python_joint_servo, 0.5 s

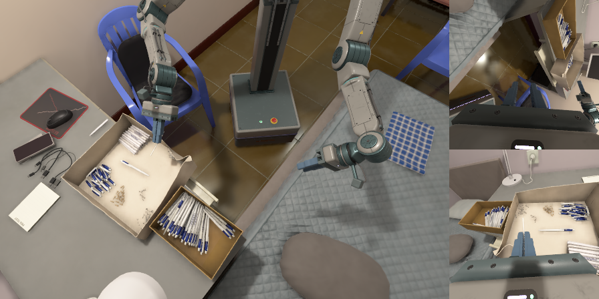R joints -2 52 106 21 -51 50, 599 -551 159, 78 -24 -57, -39 -91 -15, 2. L joints 49 -14 49 34 -92 10, 733 -66 133, -4 -68 -73, -5 -73 69, 26. Torso joints 748. Camera 960 -342 850, -40 2 -92, 8 100 -1
right.servo_j([-0.041, 0.909, 1.855, 0.359, -0.888, 0.876])
right.gripper.move(0.002)
left.servo_j([0.858, -0.246, 0.849, 0.591, -1.604, 0.171])
left.gripper.move(0.026)
torso.move(0.748)

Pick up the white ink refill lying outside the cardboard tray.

right.servo_j([0.070, 0.536, 1.926, 0.315, -1.011, 0.582])
right.gripper.move(0.000)
left.servo_j([0.942, -0.328, 0.556, 0.751, -1.363, 0.054])
